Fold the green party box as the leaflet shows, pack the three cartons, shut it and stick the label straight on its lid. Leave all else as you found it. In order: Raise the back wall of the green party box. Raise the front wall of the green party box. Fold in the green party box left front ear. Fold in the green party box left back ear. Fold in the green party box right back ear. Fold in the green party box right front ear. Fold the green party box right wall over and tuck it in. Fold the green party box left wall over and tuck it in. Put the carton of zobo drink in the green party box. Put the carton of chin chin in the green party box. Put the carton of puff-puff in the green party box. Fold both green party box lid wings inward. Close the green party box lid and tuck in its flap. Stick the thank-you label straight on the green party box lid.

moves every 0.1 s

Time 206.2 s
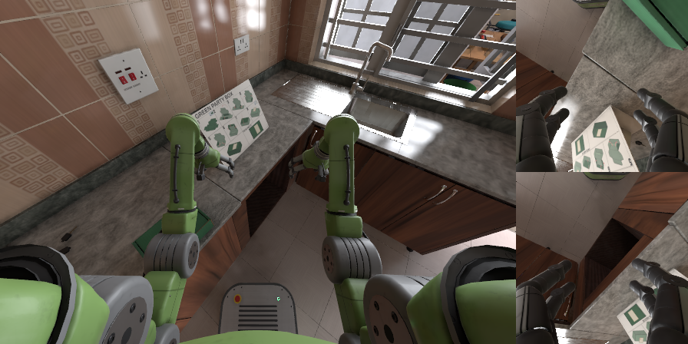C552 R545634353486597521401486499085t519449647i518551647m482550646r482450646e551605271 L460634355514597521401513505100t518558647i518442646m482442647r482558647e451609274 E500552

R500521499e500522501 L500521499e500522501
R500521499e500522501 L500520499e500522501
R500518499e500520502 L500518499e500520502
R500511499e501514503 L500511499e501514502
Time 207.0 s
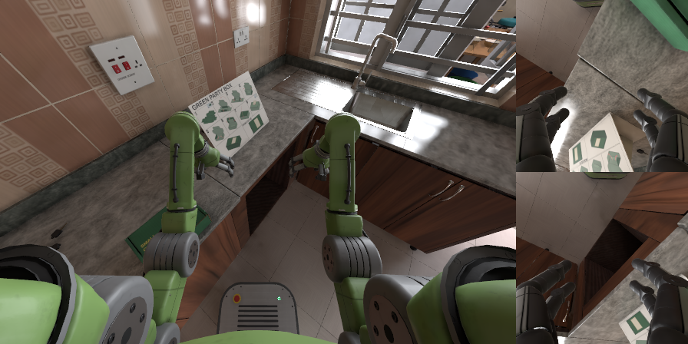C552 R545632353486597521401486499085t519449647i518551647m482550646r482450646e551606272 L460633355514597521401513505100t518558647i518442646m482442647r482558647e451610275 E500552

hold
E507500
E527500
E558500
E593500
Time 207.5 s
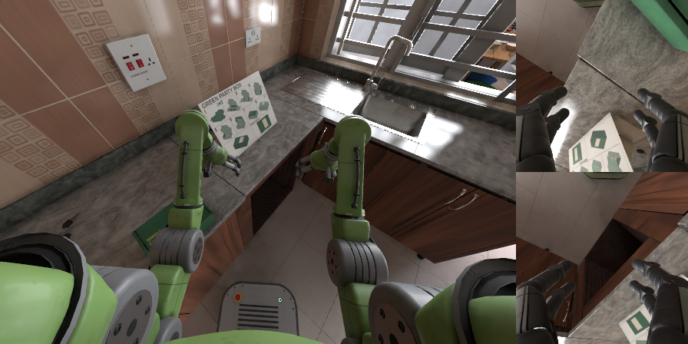C552 R555633349488597522401486507085t519449647i518551647m482550646r482450646e554606267 L471633358515597519402513514100t518558647i518442646m482442647r482558647e455610279 E505552

E623500
E644500
E652500
E647500
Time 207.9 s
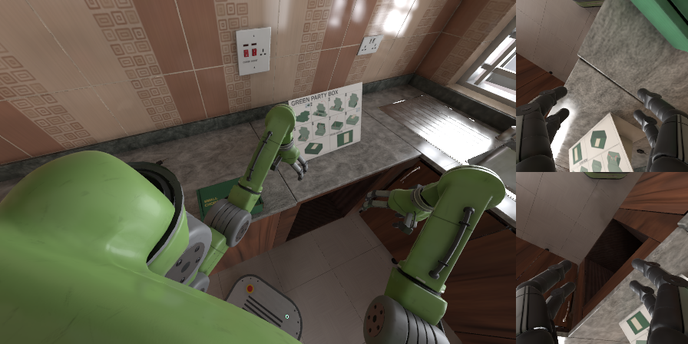C552 R608633304501597525419486557085t519449647i518551647m482550646r482450646e564606234 L540633355523597509423513562100t518558647i518442646m482442647r482558647e485610295 E536552

E629500
E601500
E565500
hold
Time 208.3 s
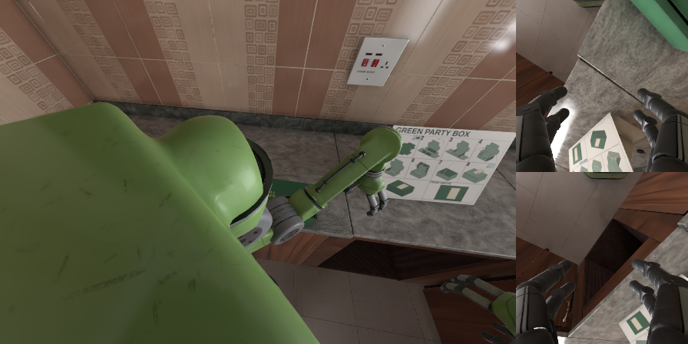C552 R629633246512597521454486588085t519449647i518551647m482550646r482450646e558606205 L592633323525597497460513591100t518558647i518442646m482442647r482558647e516610295 E563552

hold
hold
hold
hold
hold
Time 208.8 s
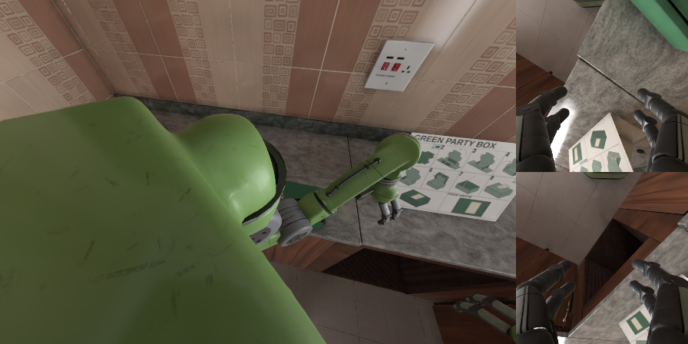C552 R629633240513597521459486590085t519449647i518551647m482550646r482450646e557606202 L596633319524597496464513593100t518558647i518442646m482442647r482558647e519610294 E566552

L494499518501485502500t500498500i500502500m500502500r500499500
L489499537502471504500t500492500i500508500m500507500r500494500
L486499547503464504500t500488500i500513500m500512500r500489500
L485500547503463504500i500513500m500512500r500489500
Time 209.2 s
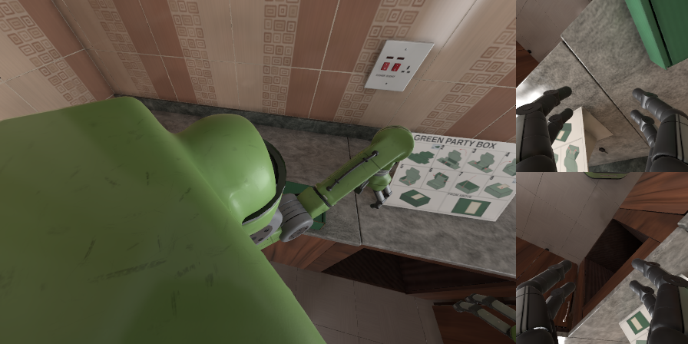C552 R629633240513597521459486590085t519449647i518551647m482550646r482450646e557607202 L592633334519598507432508572082t518549647i518451646m482450646r482551647e519608297 E566552

L485499546503463504500t500494500i500513500m500512500r500489500
L483499546504463505500t500497500i500512500m500512500r500489500
L481499545505463504500t500496500i500512500m500512500r500488500
L477499544507463503500t500494500i500512500m500512500r500488500
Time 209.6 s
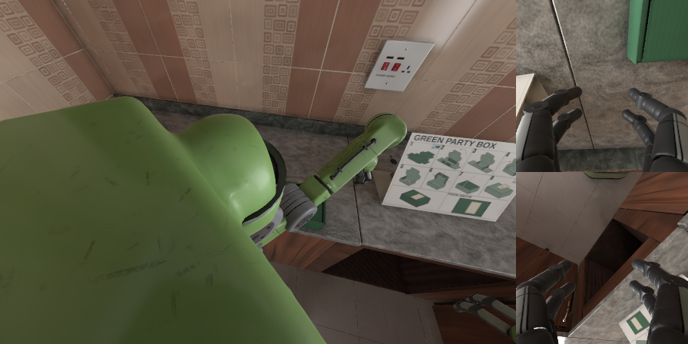C552 R629633240513597521459486590085t519449647i518551647m482550646r482450646e556607202 L585633353506598518404501529063t518544647i518465646m482463647r482538647e522604302 E566552

L475499543508463502500t500492500i500512500m500512500r500488500e504500512
L474499543508463502500t500489500i500512500m500512500r500488500
L472500542509463502500t500488500i500505500m500511500r500488500
L470499541509464502500t500488500i500505500m500505500r500494500
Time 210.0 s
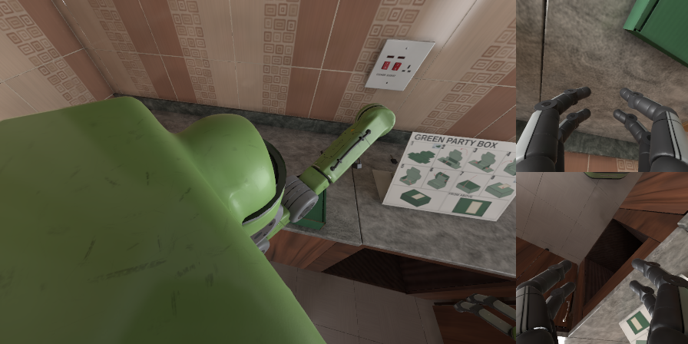C552 R629632240513597521459486590085t519449647i518551647m482550646r482450646e557606202 L574633371491596528403498477039t518531647i518476646m482477647r482524647e523602307 E566552

L468500539511464501500t500488500i500503500m500504500r500495500
L466499537512464501500t500493498i500513497m500512497r500488497
L464500536513465501500t500498500i500502500m500502500r500498500
L463499536514465501500t500495499i500505499m500505499r500494498
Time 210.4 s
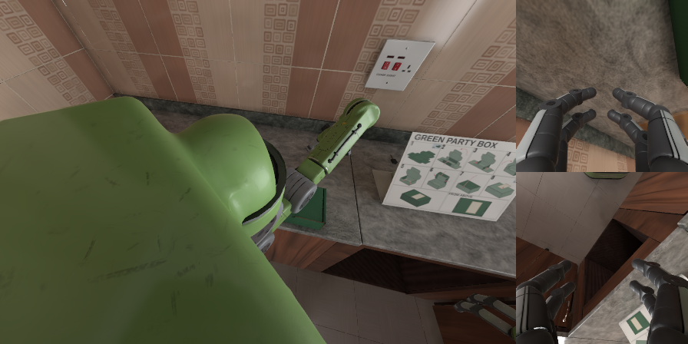C552 R629632240513597521459486590085t519449647i518551647m482550646r482450646e557606202 L559633386474590534426504433023t518522646i518483645m482483646r482517646e523600313 E566552

L461500534515465501500t500487496i500513495m500513495r500486494
L460499532516466501500t500499500i500497501m500497501r500503501e500503515
L458500530517467502500e499505515
Re502500501 L457500528518467502500e498506515
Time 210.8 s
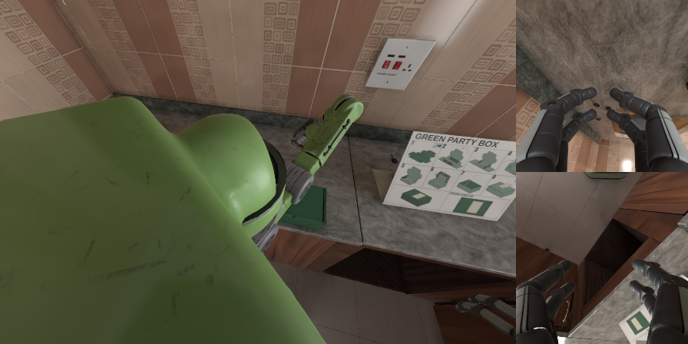C552 R629631240513597521459486590085t519449647i518551647m482550646r482450646e557605202 L542632400455582536465520409021t518519646i518483646m482483646r482518646e523600319 E566552

L455500527519467502500r500505501
L454500525520468502500
L454500523521469503500
L453500521523470504500
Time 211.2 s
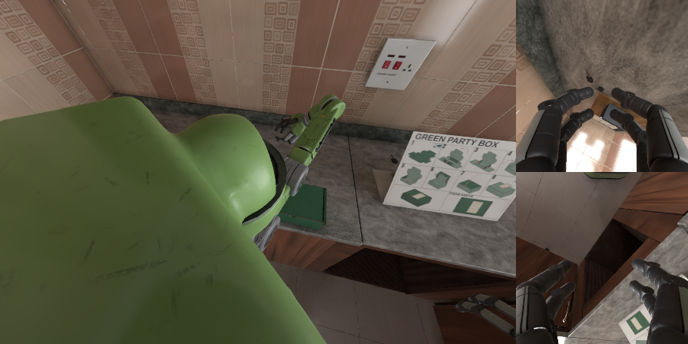C552 R629631240513597521459486590085t519449647i518551647m482550646r482450646e557606202 L524632410437571532506545411025t518521646i518480647m482480647r482520647e521601326 E566552

L453500519524471505500
L452500517524472506500
L451498515525473506500
L451497513526474506500
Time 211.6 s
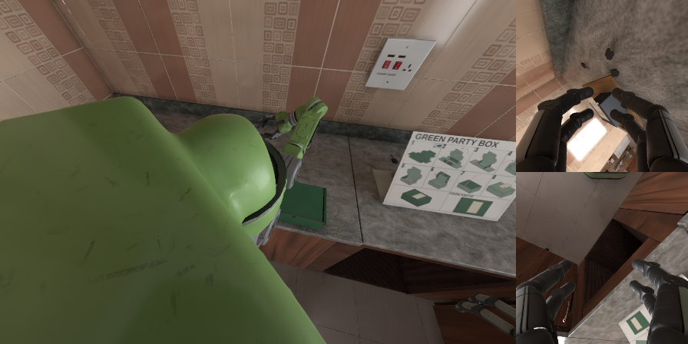C552 R629631240513597521459486590085t519449647i518551647m482550646r482450646e557606202 L503631417421556525532573439025t518521646i518480647m482480647r482520647e518602332 E566552

L451494510527476508500
L450491508528477509500
L450490507529477510500
L453491507527479509500
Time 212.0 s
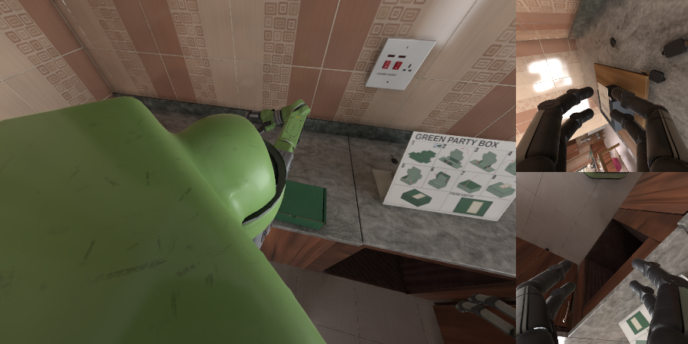C552 R629631240513597521459486590085t519449647i518551647m482550646r482450646e557606202 L483628421408537514535592484025t518521646i518480647m482480647r482520647e513604339 E566552

L470494504518487506500
L488497501507495503500
hold
hold
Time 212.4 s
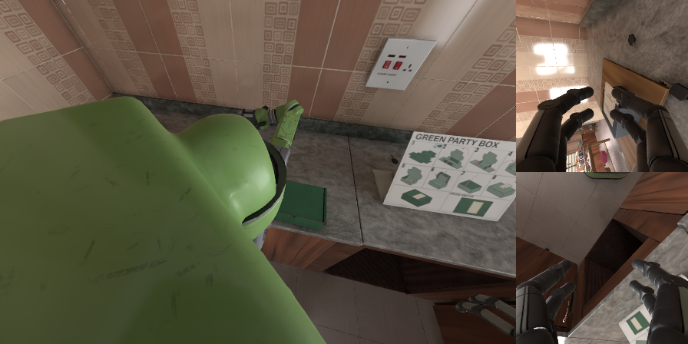C552 R629631240513597521459486590085t519449647i518551647m482550646r482450646e557606201 L478627422406532510532595496025t518521646i518480647m482480647r482520647e512603342 E566552

hold
hold
L500499498
hold
hold
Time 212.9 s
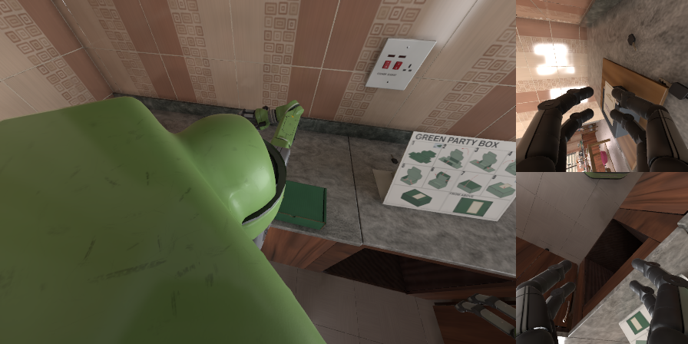C552 R629631240513597521459486590085t519449647i518551647m482550646r482450646e557606201 L478627421406532510532595496025t518521646i518480647m482480647r482520647e512603342 E566552

hold
L492513499501499505500
L485528500502499510500
L481535501501499512500
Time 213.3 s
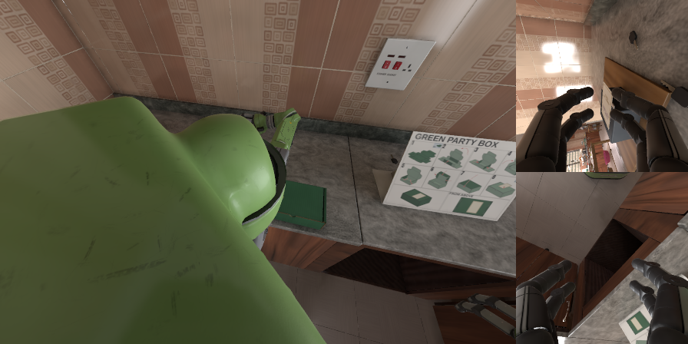C552 R629631240513597521459486590085t519449647i518551647m482550646r482450646e557606202 L474634422403524509524597498025t518521646i518480647m482480647r482520647e511605343 E566552

L482529502501500511500
Re501499500 L482520501501500508500e495509507
L482512499501500505500
L480505499
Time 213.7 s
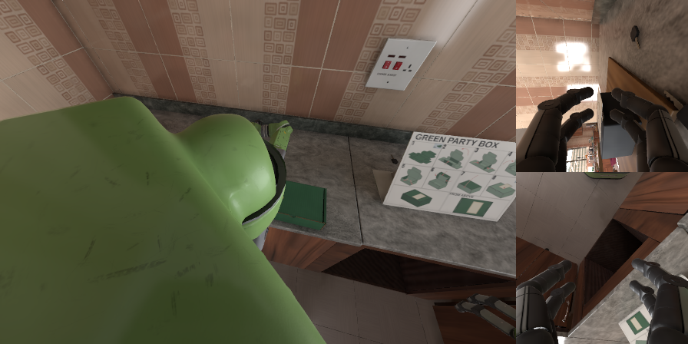C552 R629631240513597521459486590085t519449647i518551647m482550646r482450646e557606201 L467642422401513508513599499025t518521646i518480647m482480647r482520647e509609346 E566552

L477502500
L477500501
L478499501
L481499500
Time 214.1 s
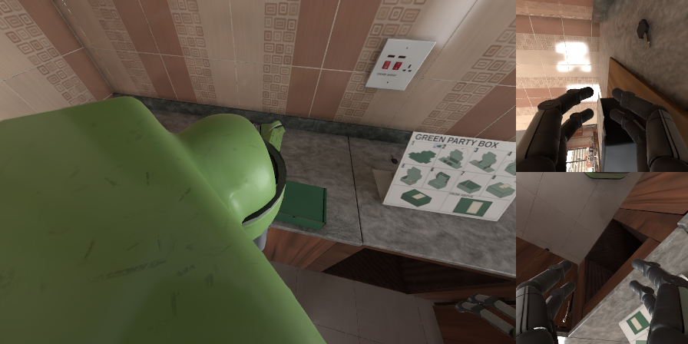C552 R629631240513597521459486590085t519449647i518551647m482550646r482450646e557606201 L458642423401514509513599499025t518521646i518480647m482480647r482520647e505610346 E566552

L484499500
L486499500
L487499499
L491499499
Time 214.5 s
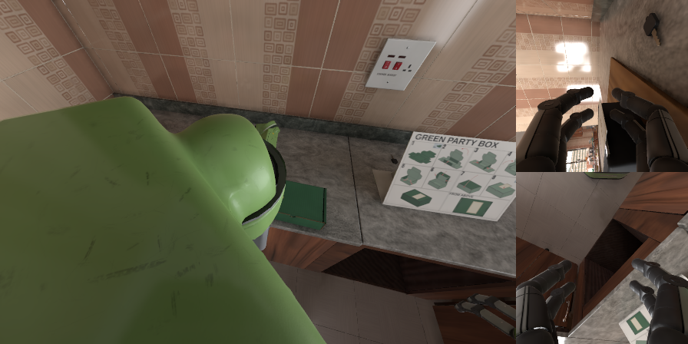C552 R629631240513597521459486590085t519449647i518551647m482550646r482450646e557606201 L452642424401514509514599498025t518521646i518480647m482480647r482520647e502611345 E566552

hold
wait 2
Lt500496500i500505500m500505500r500495500
hold
Lt500496500i500505500m500505500r500495500
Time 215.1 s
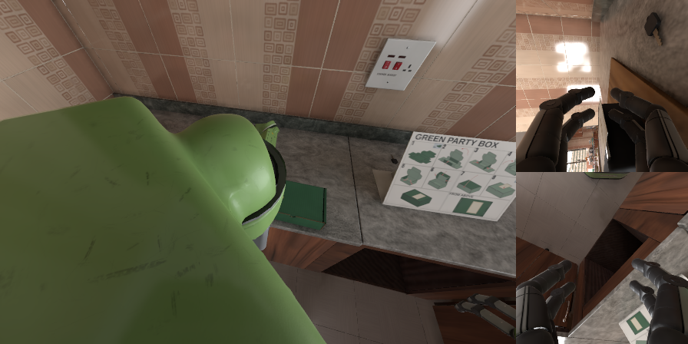C552 R629631240513597521459486590085t519449647i518551647m482550646r482450646e557606201 L452642424401514509513599499019t518518646i518483647m482483647r482517647e502611345 E566552

Lt500496500i500505500m500505500r500495500
Lt500496500i500505500m500505500r500495500
Lt500496500i500505500m500505500r500495500
Lt500496500i500505500m500505500r500495500
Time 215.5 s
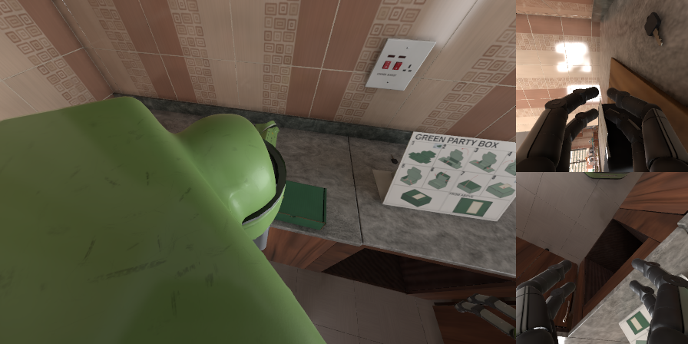C552 R629631240513597521459486590085t519449647i518551647m482550646r482450646e557606201 L452642424401514509513599499009t518513646i518488647m482488647r482512647e502611345 E566552

Lt500496500i500505500m500505500r500495500
Lt500496500i500505500m500506500r500495500
Lt500496501i500505500r500495500
Lt500496501m500501500r500496500
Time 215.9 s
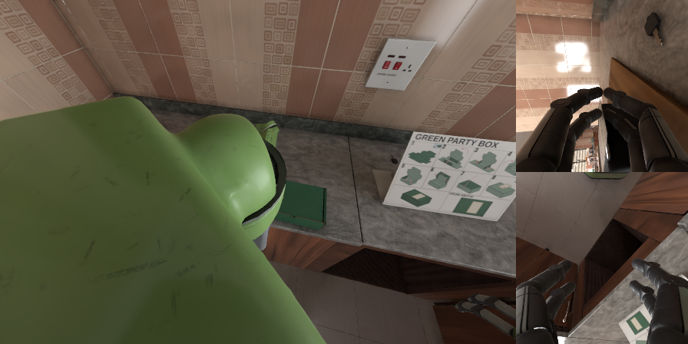C552 R629631240513597521459486590085t519449647i518551647m482550646r482450646e557606201 L452642424401514509513599499000t518509647i518494647m482493647r482508647e502611345 E566552

Lt500495500r500499499
L499498500t500493496i500511494m500512494r500488494
L500497504t500491495i500516492m500518492r500484492
L501496507t500499498i500506497m500507497r500494498
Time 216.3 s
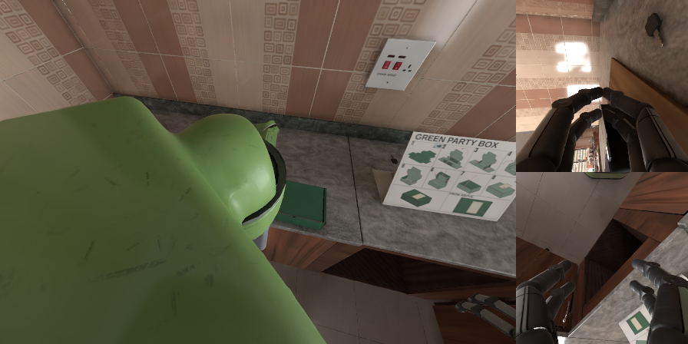C552 R629631240513597521459486590085t519449647i518551647m482550646r482450646e557606202 L452642425401513509513599498000t518506646i518495647m482494647r482506646e502611347 E566552

L502494510500500499500
L501491509500500498500i500504498r500495498e501492508
Re501500501 L501485508500500497500t500498499e500497504
R499499498 L501478505500500496500e500498499
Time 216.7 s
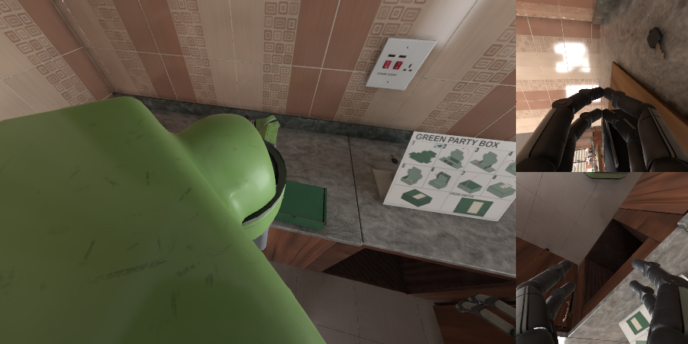C552 R629631240513597521459487590085t519449647i518551647m482550646r482450646e557605201 L453638429402515509515599498000t518508646i518495646m482494647r482507647e502607350 E566552

L501467502500500495500e499495497
L503464501499501494500
L509469501497503493500
L518479501494506491500m500505497
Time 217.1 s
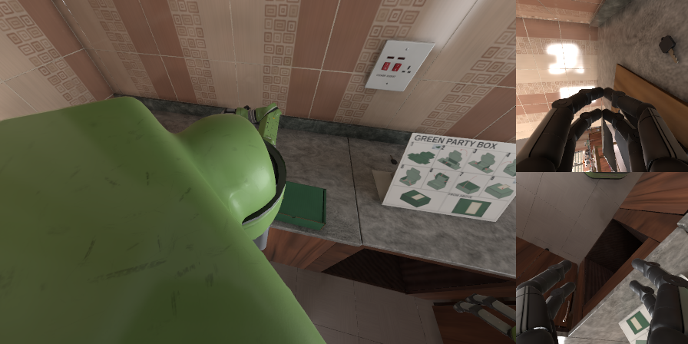C552 R629632240513597521459486590085t519449647i518551647m482550646r482450646e557606201 L455627431403524510524597496000t518508646i518495646m482494647r482507647e503607348 E566552

L528487501490510490500
L537492501487514488500
L545495501485516486500r500496498
L549496501484517485500
